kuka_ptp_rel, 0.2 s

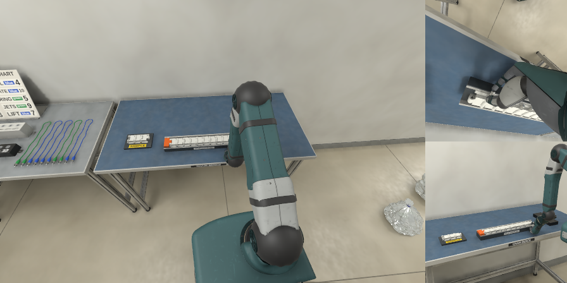R joints 3 56 124 -44 -157, 578 -52 901, 94 -28 -20, -10 32 -94, 8, tips 15 31 125, 15 63 125, 6 45 72. Torso joints 768. Base. Camera 14 159 1713, 60 -12 -79, -19 -98 0

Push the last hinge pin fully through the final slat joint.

PTP_REL {A1 -0.11, A2 -0.07, A3 0.69, A4 -0.63, A5 0.08}
GRIP(7.8)
SET_middle({middle_x 0.8, middle_y 0.0, middle_z 1.1})
